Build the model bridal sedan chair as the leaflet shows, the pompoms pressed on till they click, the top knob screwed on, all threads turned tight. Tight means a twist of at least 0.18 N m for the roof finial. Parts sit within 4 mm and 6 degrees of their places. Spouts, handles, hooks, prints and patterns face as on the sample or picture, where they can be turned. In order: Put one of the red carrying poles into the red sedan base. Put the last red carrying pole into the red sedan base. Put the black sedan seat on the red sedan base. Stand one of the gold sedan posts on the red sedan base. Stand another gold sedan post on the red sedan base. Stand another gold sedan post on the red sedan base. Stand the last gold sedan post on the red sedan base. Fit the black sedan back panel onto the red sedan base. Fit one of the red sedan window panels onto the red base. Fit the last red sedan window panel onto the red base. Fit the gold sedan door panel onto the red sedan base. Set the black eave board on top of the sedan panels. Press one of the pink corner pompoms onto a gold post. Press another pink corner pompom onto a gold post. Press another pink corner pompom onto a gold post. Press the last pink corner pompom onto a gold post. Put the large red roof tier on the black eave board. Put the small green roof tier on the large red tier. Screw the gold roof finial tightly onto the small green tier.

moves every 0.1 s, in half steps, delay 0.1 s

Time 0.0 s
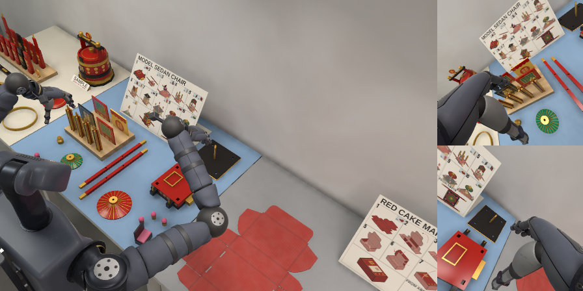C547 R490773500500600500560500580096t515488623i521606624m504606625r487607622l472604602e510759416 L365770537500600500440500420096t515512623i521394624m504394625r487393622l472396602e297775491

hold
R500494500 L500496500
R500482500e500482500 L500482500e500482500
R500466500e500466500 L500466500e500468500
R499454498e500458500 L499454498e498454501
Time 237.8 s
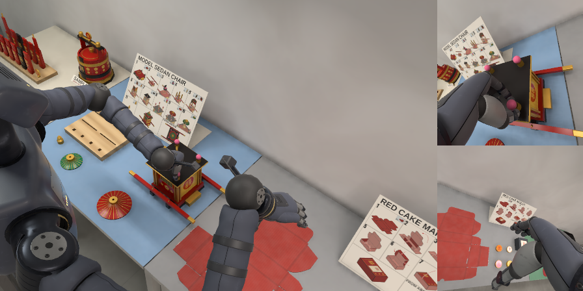C547 R543703380500600500589500545096t515488623i521606624m504606625r487607622l472604602e500695302 L478792486500600500482500402009t515471624i515440626m507455563r490457556l478458551e412724509

Lt500508500i500489500m500501505r500502504
Lt500504500m500503506r501504505l501502505
Lm500501506r500501505l501501503
Lm500500506r500500504l501502504
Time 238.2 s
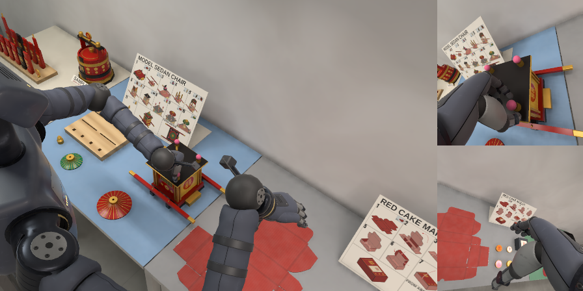C547 R543703380500600500589500545096t515488623i521606624m504606625r487607622l472604602e500695302 L479793486500600500482500402020t515478624i515429626m507457568r490460561l478460555e412724509

L500492500r500499503
L500476500r500500502l500501503
L499466498m499500501r500500502l500500502
L499466498
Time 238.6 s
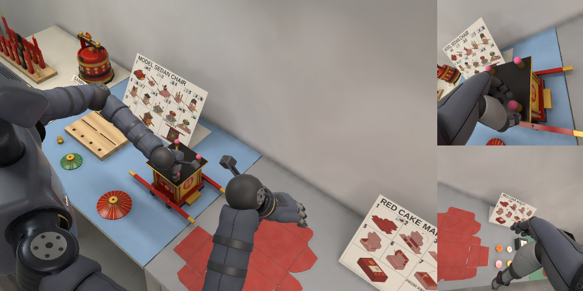C547 R543703380500600500589500545096t515488623i521606624m504606625r487607622l472604602e500695302 L479789486500600500482500402020t515478624i515429626m507457573r490459564l478461559e412723510

L499474498r500500501
hold
hold
L500500500
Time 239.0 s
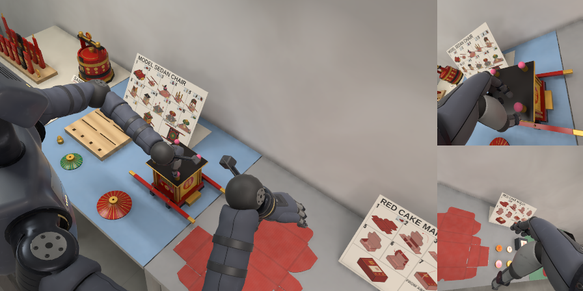C547 R543703380500600500589500545096t515488623i521606624m504606625r487607622l472604602e500695302 L479785486500600500482500402020t515478624i516429626m506457574r490459566l478461560e412722511

hold
Lt500495500i500506500
hold
Lt500495500i500507500
Lt500496500i500507500
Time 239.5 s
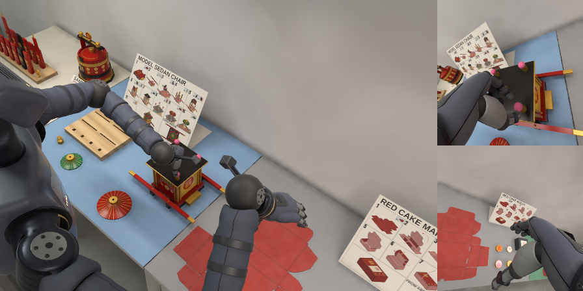C547 R543703380500600500589500545096t515488623i521606624m504606625r487607622l472604602e500695302 L479785486500600500482500402012t515473624i516434626m506457574r490459566l478461560e412722511

Lt500496500i500507500
Lt499496500i500507499
Lt500496500i501507500
Lt500496500i501506500
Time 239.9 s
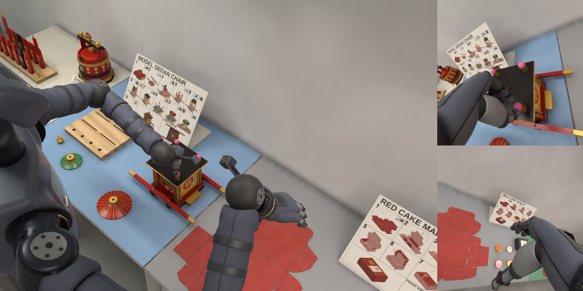C547 R543703380500600500589500545096t515488623i521606624m504606625r487607622l472604602e500695302 L479785486500600500482500402003t515468624i516443626m506457574r490459566l478461560e412722511

Lt500495500i501506500
Lt500495500
Lt500495500
Lt500495500
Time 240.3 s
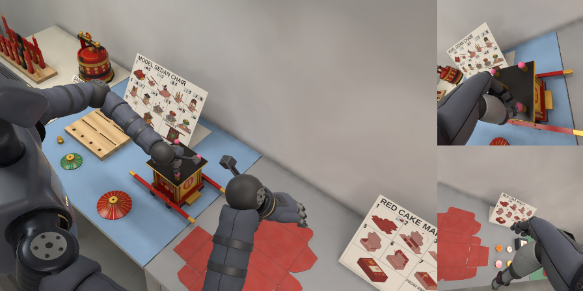C547 R543703380500600500589500545096t515488623i521606624m504606625r487607622l472604602e500695302 L479785486500600500482500402000t515462625i517448626m506457574r490459566l478461560e412722511

Lt500495500i500501500
Lt500495498i500506498
Lt502482493i503520492m501500498r500500498l501500498
Lt502486494i503515494m501500497r500500497l501499497
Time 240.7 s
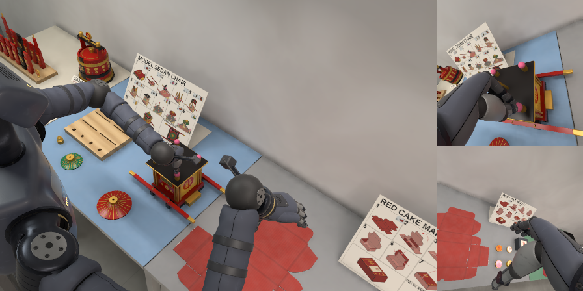C547 R543703380500600500589500545096t515488623i521606624m504606625r487607622l472604602e500695302 L479785486500600500482500402000t515460625i517451625m506457573r490459565l479461559e412722511

Lt500496499i500501500m500500497r500500497
Lt500497499i498498500m500500497r500500497l500500498
L500504500t500497499m500500499r500500499l500500499
L500510500t500494498i500504498
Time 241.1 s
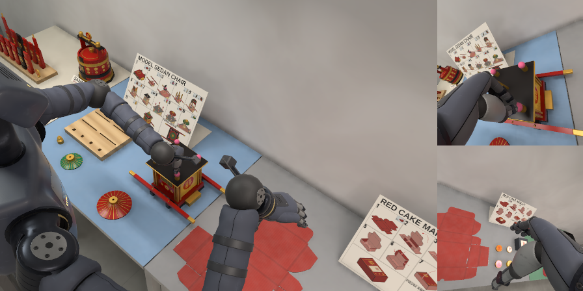C547 R543703380500600500589500545096t515488623i521606624m504606625r487607622l472604602e500695302 L479785486500600500482500402000t515460624i517448625m506457569r490459562l479460556e412722510

L498514501m500499500
L498514501i501505499m500499499r500499499
L498516499t501492498i502510497
L495520497m500500501r500500501
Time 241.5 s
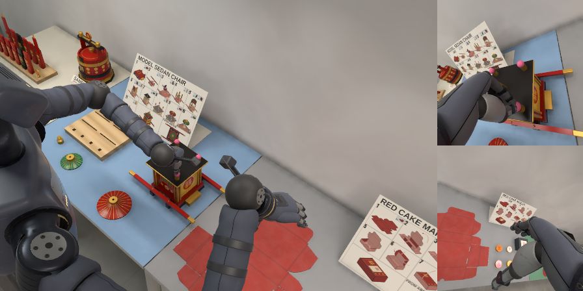C547 R542703380500600500589500545096t515488623i521606624m504606625r487607622l472604602e500695302 L479787486501600500482500402000t514459624i517449626m506456569r490459561l479460556e412723510

L496522499499502502500
Li501510496l500500501
hold
hold
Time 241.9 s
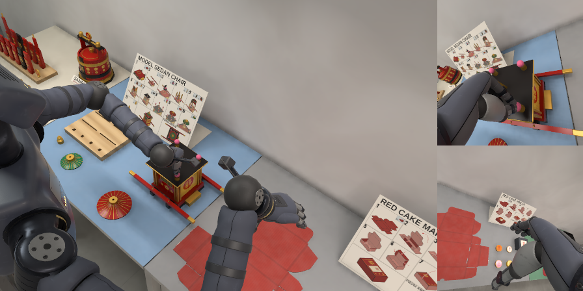C547 R542703380500600500589500545096t515488623i521606624m504606625r487607622l472604602e500695302 L479787486501600500481500402000t514460624i517449625m506456570r490459562l479460557e412723510

L498510499
L498500499
L500492500m500500501e505490503
L501486502t502491497i501508497
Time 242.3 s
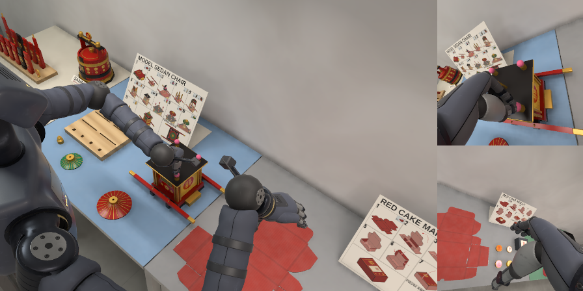C547 R543703380500600500589500545096t515488623i521606624m504606625r487607622l472604602e500695302 L478786486500600500481500402000t514460624i517450625m506456570r490459563l478460557e412722510

Lt502490497i501509497
Lt503488496i502510496m500500499
L499498498t502488496i502512496
Lt502487495i502513495r500500499l500500499
